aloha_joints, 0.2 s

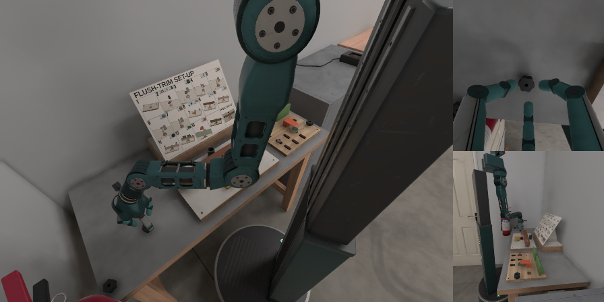R joints -22 1 94 12 -57 161, 422 156 42, 0 0 -100, -80 -61 0, 44, tips 0 -32 152, 25 15 152, -25 15 152. Torso joints 828. Base. Camera 17 343 709, 27 -63 -72, -94 -35 -5
[-0.380, 0.026, 1.632, 0.206, -0.990, 2.818, 0.30, 0.000, -0.032, 0.152, 0.025, 0.015, 0.152, -0.025, 0.015, 0.152, 0.828, 0.000, 0.000, 0.000]

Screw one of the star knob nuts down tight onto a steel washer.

[-0.389, 0.028, 1.620, 0.203, -0.976, 2.824, 0.31, 0.000, -0.031, 0.153, 0.026, 0.015, 0.152, -0.027, 0.015, 0.153, 0.828, 0.000, 0.000, 0.000]
